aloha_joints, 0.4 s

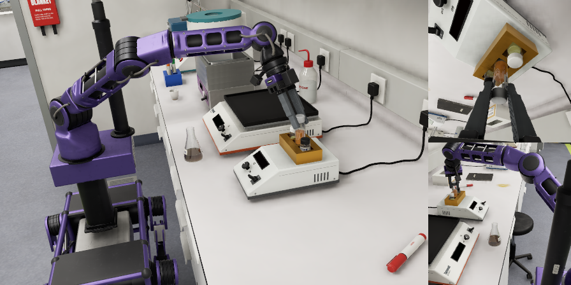R joints -42 54 53 50 -65 72 54, 419 625 168, 44 24 -86, -50 87 -1, 25. Torso joints 77. Camera 1366 238 615, -89 15 -44, 20 98 -9
[-0.734, 0.949, 0.933, 0.872, -1.142, 1.255, 0.944, 0.31, 0.077]

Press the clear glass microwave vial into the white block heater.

[-0.728, 0.953, 0.926, 0.896, -1.144, 1.235, 0.960, 0.00, 0.077]
